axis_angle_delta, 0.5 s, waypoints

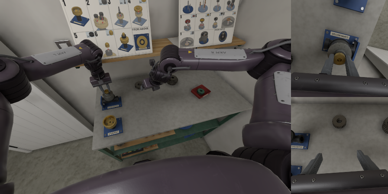R 544 -128 1070, 52 9 -85, 18 -98 0, 88. L 622 152 1011, 0 -1 -100, -19 98 -1, 28. Base. Head -12 51. Camera 132 -16 1498, 61 -13 -78, -21 -98 0

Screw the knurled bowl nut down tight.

right position: 0.0 0.0 0.0; rotation: 0.97 -0.24 0.00 0.1
left position: 0.0 0.0 0.1; rotation: 0.00 0.00 -1.00 62.8; gripper: 1.6
base: 0.0 0.0 0.0
head: 0.1 0.0
